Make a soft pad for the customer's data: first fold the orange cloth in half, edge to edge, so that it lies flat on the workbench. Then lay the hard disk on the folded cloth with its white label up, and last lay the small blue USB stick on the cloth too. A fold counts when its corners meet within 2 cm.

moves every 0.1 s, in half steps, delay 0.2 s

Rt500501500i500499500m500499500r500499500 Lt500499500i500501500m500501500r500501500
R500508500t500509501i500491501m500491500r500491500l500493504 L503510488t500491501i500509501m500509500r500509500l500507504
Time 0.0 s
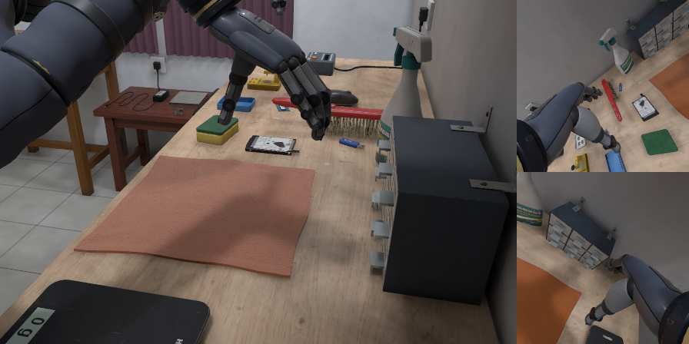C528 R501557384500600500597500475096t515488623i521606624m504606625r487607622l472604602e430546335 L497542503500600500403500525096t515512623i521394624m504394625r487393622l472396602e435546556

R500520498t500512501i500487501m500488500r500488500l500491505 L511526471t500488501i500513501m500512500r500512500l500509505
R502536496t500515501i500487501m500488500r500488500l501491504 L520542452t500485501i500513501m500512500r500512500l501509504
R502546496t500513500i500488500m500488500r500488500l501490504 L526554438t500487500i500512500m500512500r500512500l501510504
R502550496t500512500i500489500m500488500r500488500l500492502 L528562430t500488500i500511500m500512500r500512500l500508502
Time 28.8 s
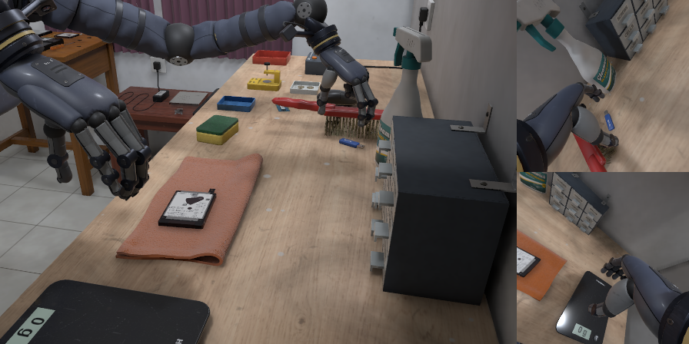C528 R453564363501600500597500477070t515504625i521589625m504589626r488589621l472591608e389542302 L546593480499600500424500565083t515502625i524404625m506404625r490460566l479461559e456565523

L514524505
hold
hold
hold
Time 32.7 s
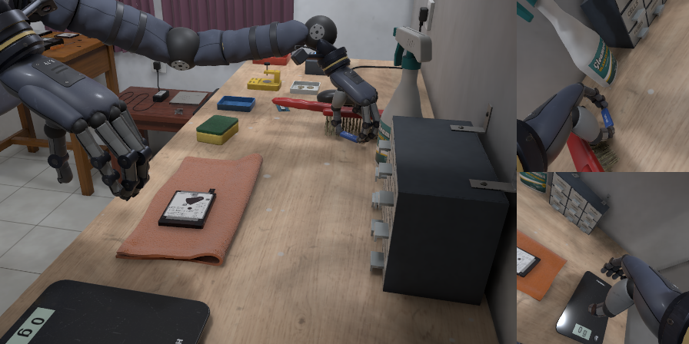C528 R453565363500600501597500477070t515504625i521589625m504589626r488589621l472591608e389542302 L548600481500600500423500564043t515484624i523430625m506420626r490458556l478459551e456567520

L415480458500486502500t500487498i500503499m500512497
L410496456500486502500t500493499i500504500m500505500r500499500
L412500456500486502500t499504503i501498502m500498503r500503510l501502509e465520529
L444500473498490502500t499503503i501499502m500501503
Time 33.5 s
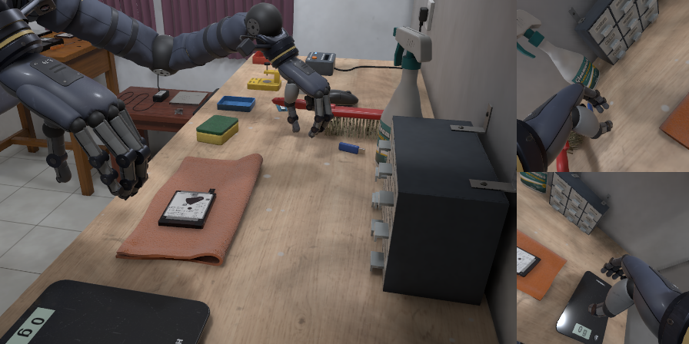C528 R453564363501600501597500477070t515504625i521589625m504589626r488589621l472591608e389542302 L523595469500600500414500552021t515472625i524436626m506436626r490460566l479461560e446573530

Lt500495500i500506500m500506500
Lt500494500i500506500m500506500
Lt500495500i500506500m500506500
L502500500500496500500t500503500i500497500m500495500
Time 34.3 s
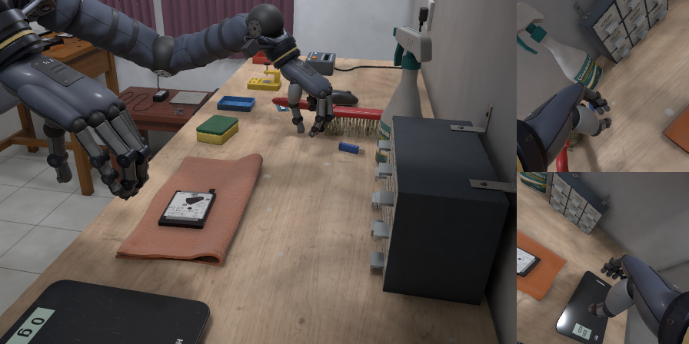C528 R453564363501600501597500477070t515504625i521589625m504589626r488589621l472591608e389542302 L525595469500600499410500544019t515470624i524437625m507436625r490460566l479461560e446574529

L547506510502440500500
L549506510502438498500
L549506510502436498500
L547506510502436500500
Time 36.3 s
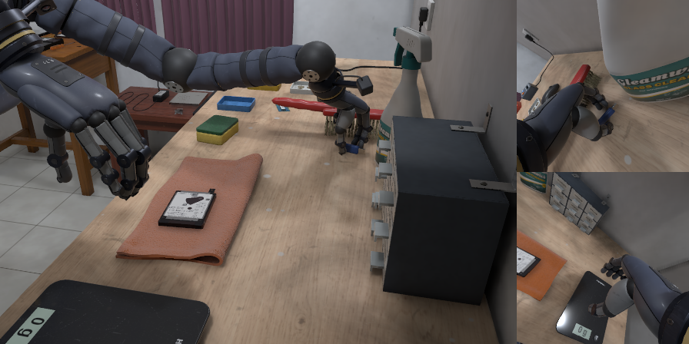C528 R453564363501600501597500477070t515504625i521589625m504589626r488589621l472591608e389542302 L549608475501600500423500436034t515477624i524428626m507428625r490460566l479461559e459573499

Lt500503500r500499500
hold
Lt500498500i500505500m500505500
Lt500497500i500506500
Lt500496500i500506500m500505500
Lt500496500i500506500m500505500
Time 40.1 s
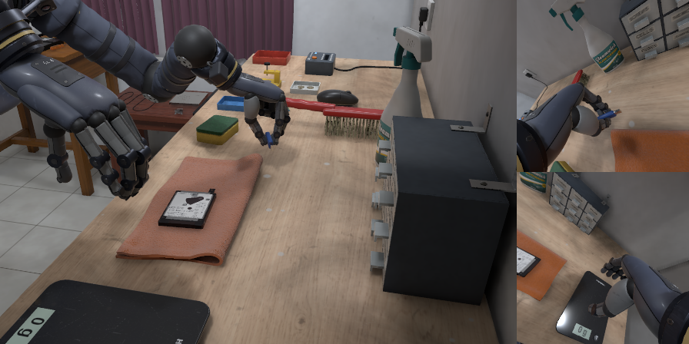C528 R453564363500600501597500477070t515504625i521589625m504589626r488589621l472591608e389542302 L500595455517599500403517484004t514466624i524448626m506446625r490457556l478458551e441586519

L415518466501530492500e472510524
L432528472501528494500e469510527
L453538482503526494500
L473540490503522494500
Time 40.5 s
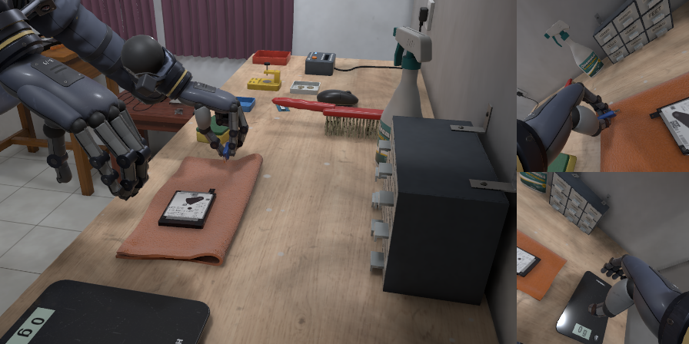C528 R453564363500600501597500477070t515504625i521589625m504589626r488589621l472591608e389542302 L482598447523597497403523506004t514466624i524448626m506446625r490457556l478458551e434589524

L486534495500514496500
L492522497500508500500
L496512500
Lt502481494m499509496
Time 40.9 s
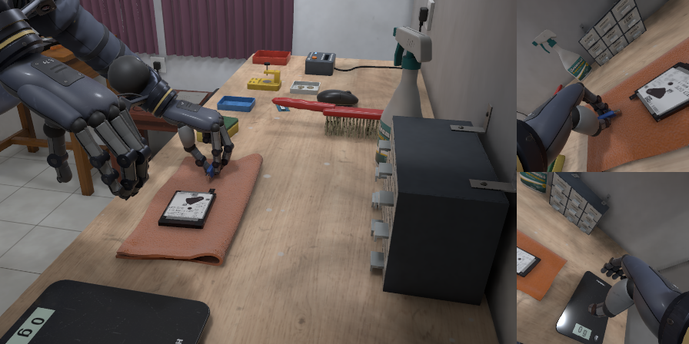C528 R453564363501600501597500477070t515504625i521589625m504589626r488589621l472591608e389542302 L478605446525597496405526518004t514466624i524448626m506446625r490457556l478458551e430589528

hold
hold
L500498500t502485495i498507497m500506497r500501501l500500501
L498496502t501501499i501491501m500491500r500502503l500500503
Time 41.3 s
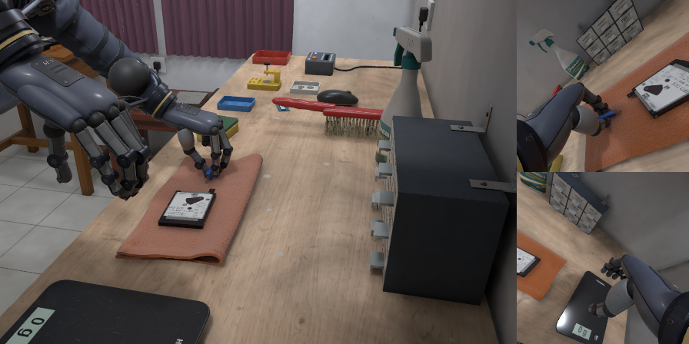C528 R453564363501600501597500477070t515504625i521589625m504589626r488589621l472591608e389542302 L478606446525597496405525519004t514466624i524448626m506446625r490457556l478458551e429589529

L492494501t501518500i503474501m500478500r500501505l501502507
L486494503t501525500i501474500m500474500r500501506l501502504
L480492504t500522500i499478498m500479500l500501502
L477490506l500500502
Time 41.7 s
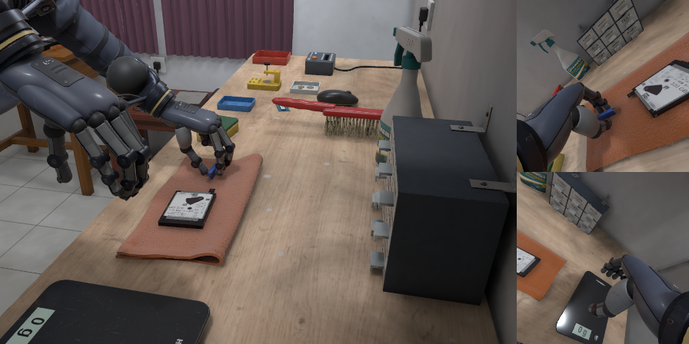C528 R453564363500600501597500477070t515504625i521589625m504589626r488589621l472591608e389542302 L477605446525597496405525518029t515475624i526431627m506431626r490458560l478460556e429589529

L482476504t500505500r500500502
L490460503r500500502
L502442504500500504500t500500501r500500502l501500501
L511428511501500508500t500499500l501500501e546478482
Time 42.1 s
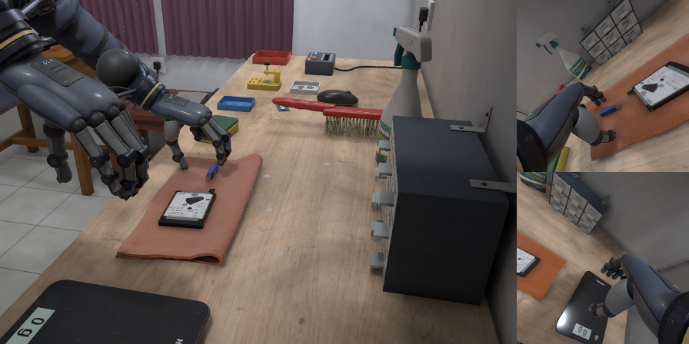C528 R453564363501600501597500477070t515504625i521589625m504589626r488589621l472591608e389542302 L472599447525597496405525518061t515492624i524416625m506415625r490459564l478460558e430589529

L521424530503500512500r500501501e548462498
L530424551503500514500r500501501l500501501
L534432567503500516500
L534440571503500516500e518440550
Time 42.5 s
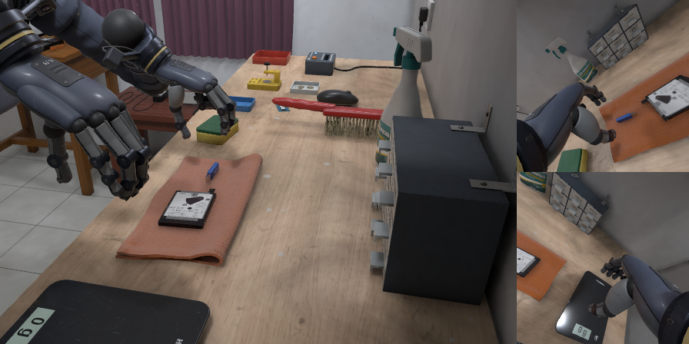C528 R453564363501600501597500477070t515504625i521589625m504589626r488589621l472591608e389542302 L475585452518598496404519519060t515491624i524416625m506415625r490459565l479460559e437585527

L532448567503500514500e513422561
L529456559503500514500e507416563
L522466546503500514500e502428550
L517474532501500510500e499446536
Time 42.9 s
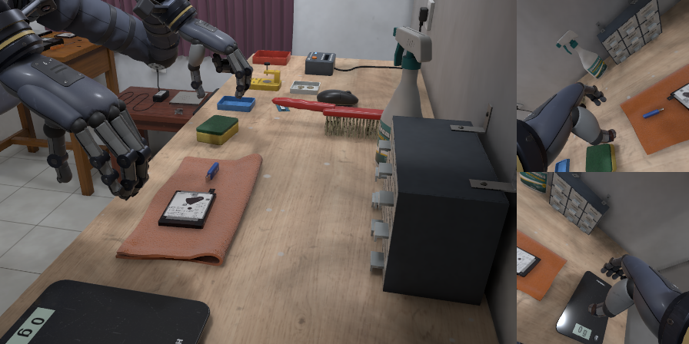C528 R453564363501600501597500477070t515504625i521589625m504589626r488589621l472591608e389542302 L483572468505600499402506519060t515491624i524416625m506415625r490460566l478461560e441567541

L509486517501500506500e500470518
hold
hold
hold
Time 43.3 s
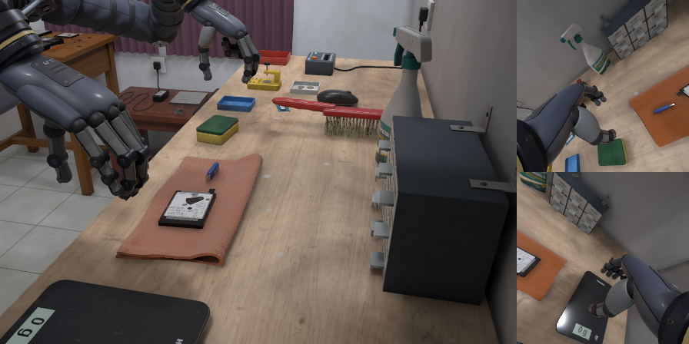C528 R453564363500600501597500477070t515504625i521589625m504589626r488589621l472591608e389542302 L485568473500600500402500519060t515491624i524416625m506415625r490460566l478461560e441559546

L493514483
L487532465
L480546448
L475554438
L472558435
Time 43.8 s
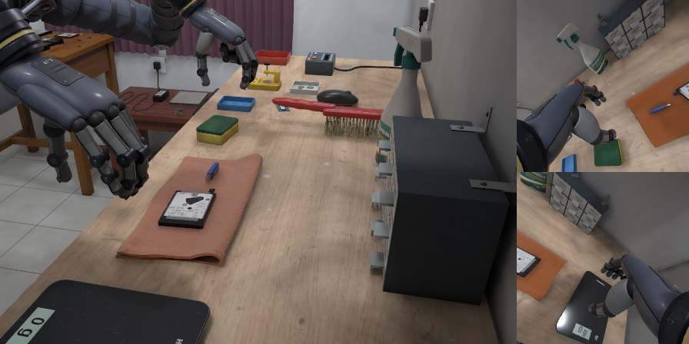C528 R453564363501600500597500477070t515504625i521589625m504589626r488589621l472591608e389542302 L483571469500600500402500519060t515491624i524416625m506415625r490460566l478461560e442562543

L473560437
L475564442
L478570450
L483568466
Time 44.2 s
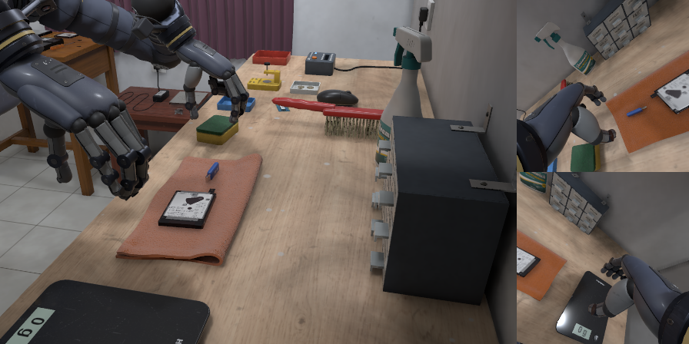C528 R453564363500600500597500477070t515504625i521589625m504589626r488589621l472591608e389542302 L478584455500600500402500519060t515491624i524416625m506415625r490460566l478461560e445571532

L488562481
L493552491
L494538497
L490522503
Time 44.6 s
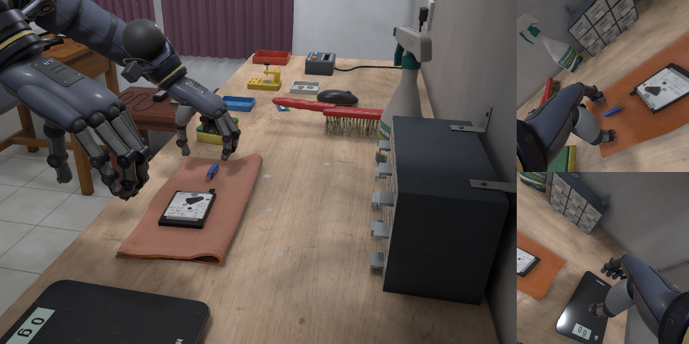C528 R453564363501600501597500477070t515504625i521589625m504589626r488589621l472591608e389542302 L474599447500600500402500519060t515491624i524416625m506415625r490460566l478461560e443579527

L479508506
L473498506
L473494506
L482482504
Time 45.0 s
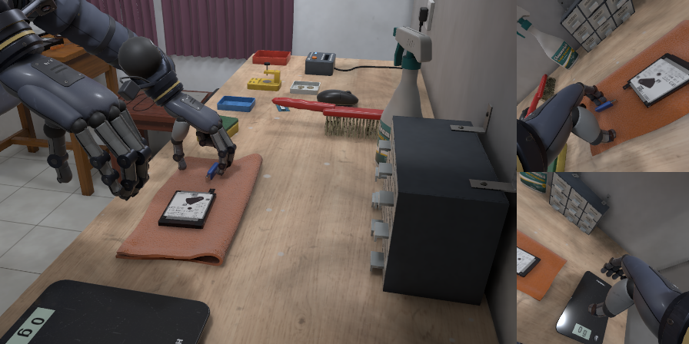C528 R453564363500600501597500477070t515504625i521589625m504589626r488589621l472591608e389542302 L472604447500600500402500519060t515491624i524416625m506415625r490460566l478461560e439582529

L492466501e517488493
L506444503
L517426508
L528418525
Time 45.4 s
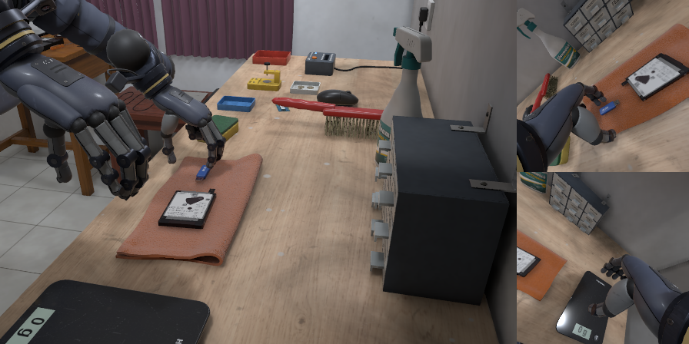C528 R453564363501600501597500477070t515504625i521589625m504589626r488589621l472591608e389542302 L468599448500600500402500519060t515491624i524416625m506415625r490460566l478461560e442580528

L536418543e531424539
L543428562e516396574
L546440572500500500500e489412581
L540450570
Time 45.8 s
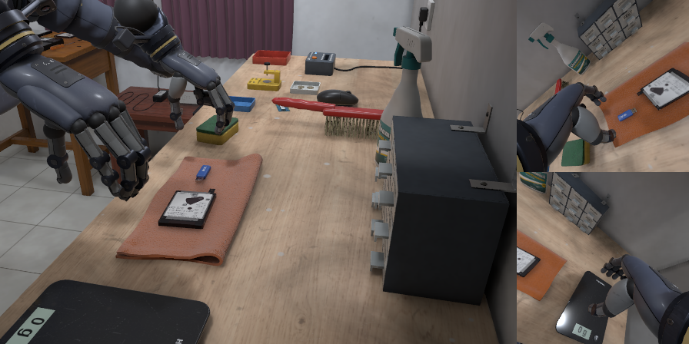C528 R453564363500600501597500477070t515504625i521589625m504589626r488589621l472591608e389542302 L474581455500600500402500519060t515491624i524416625m506415625r490460566l478461560e447565536

L535456559
L528464545
L521474534
L512488519
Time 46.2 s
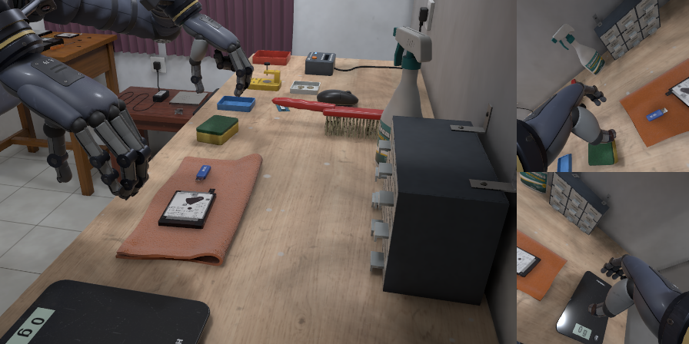C528 R453564363501600501597500477070t515504625i521589625m504589626r488589621l472591608e389542302 L482572468500600500402500519060t515491624i524416625m506415625r490460566l478461560e443556546

hold
L500500500
hold
hold
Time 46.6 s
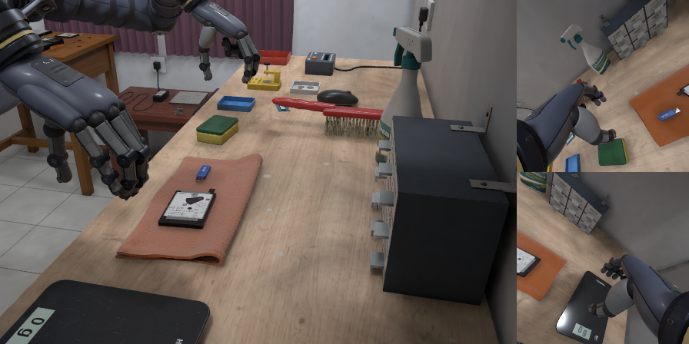C528 R453564363501600501597500477070t515504625i521589625m504589626r488589621l472591608e389542302 L485568473500600500402500519060t515491624i524416625m506415625r490460566l478461560e441553549

hold
hold
hold
hold
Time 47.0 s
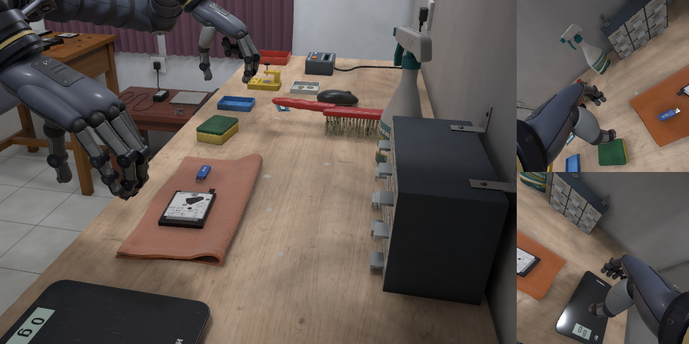C528 R453564363500600501597500477070t515504625i521589625m504589626r488589621l472591608e389542302 L485568473500600500402500519060t515491624i524416625m506415625r490460566l478461560e441553549

hold
hold
hold
hold
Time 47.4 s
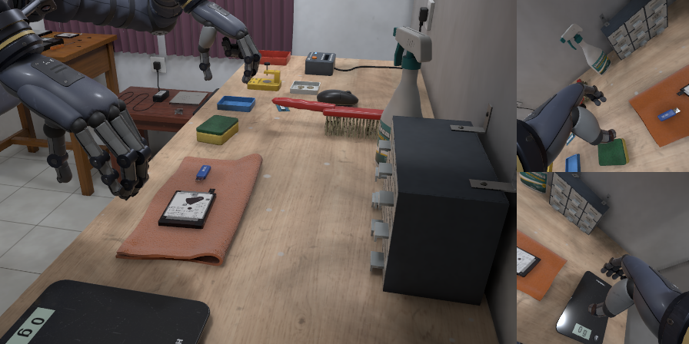C528 R453564363500600501597500477070t515504625i521589625m504589626r488589621l472591608e389542302 L485568473500600500402500519060t515491624i524416625m506415625r490460566l478461560e441553549

done
